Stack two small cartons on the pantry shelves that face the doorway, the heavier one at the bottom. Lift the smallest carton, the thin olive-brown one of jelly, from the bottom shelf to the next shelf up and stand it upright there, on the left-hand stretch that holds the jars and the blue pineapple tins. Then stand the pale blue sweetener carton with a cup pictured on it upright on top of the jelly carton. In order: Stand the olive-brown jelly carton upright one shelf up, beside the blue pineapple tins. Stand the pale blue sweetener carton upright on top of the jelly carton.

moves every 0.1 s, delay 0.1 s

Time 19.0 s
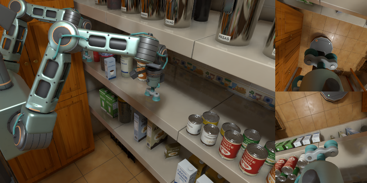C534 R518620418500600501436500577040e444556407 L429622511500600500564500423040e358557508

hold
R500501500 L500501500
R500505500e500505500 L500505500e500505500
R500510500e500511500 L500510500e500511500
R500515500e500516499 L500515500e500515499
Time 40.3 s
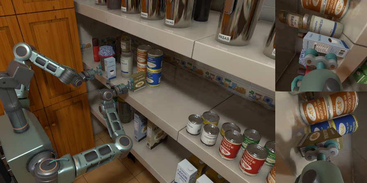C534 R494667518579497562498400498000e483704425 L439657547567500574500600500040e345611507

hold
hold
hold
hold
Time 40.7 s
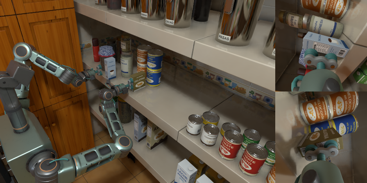C534 R494667518579498562499400499000e483704425 L439657547567500574500600500040e346611507

hold
R499500500500500500530
hold
hold
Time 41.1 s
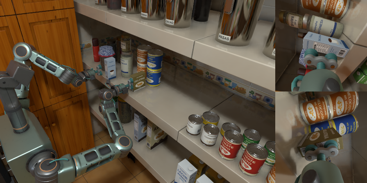C534 R494667518579498562499400499000e483704425 L439657547567500574500600500040e346611507

hold
hold
hold
R499500499 L501500500500501500460
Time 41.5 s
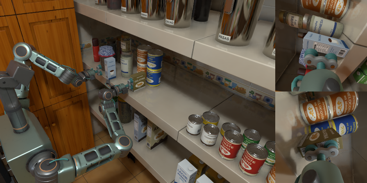C534 R494667518579498562498400499040e483704425 L439657547567500574500600500040e346611507

R494500495 L504499504500503500500
R487500489 L507498508500505500500
R478499481 L509497510500506500500
R474498472 L509498510500506500500
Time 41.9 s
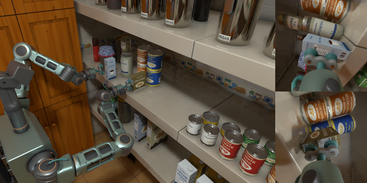C534 R490667515578498562498400498040e485700424 L441656549571500570500600500000e343613512

R478498461 L509498508
R484498454499500500500 L509498507
R494498454 L510499506
R501498460 L509500507
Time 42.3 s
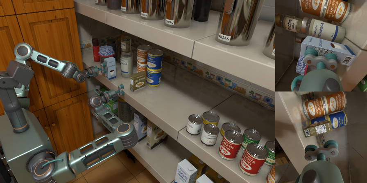C534 R481666497578496562497400498040e490672412 L445656553574500567500600500000e341616517

R503499472
R503499483
R501499492
hold
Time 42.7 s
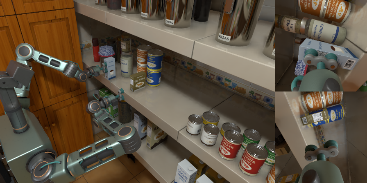C534 R482665486578497562498400498040e493665400 L447656555574500567500600500000e342617518

R501500500
hold
L501499500
L501492500e496500501
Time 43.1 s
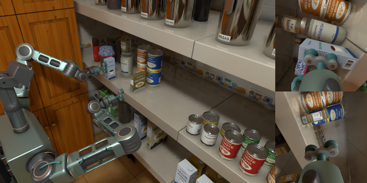C534 R482665486578497562498400498040e493665399 L447656555574500567500600500000e342617518

L500482500
L499470500
L499459499
L500452497e486493491
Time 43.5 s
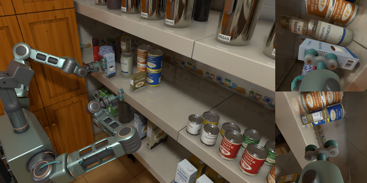C534 R482666486578497562498400498040e493665399 L447646555574500567500600500000e339615516

L502450496e489499499
L510452492e500497495
R500500501 L520458486501501499500
L531470476
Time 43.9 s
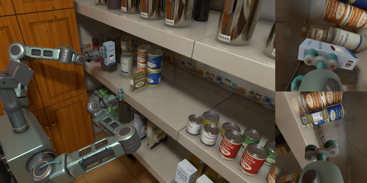C534 R482665486578497562498400499040e493665399 L450625552574500567500600500000e336613513

L538482471
L542493470500500500500
L542500471e543501479
L542503471e542505480
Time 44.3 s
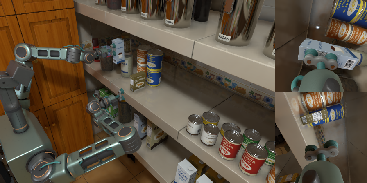C534 R482665486578497562498400498040e493665399 L467618540575500567500600500000e351610503

L542503470e542507478
L542502469
L541503470
L536509475
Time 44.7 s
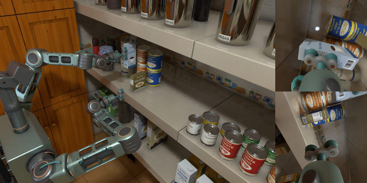C534 R482665486578497562498400498040e493665399 L485619526575500567500600500000e370613493

L528514480
L515515489500501499500
L505513496
L500507500
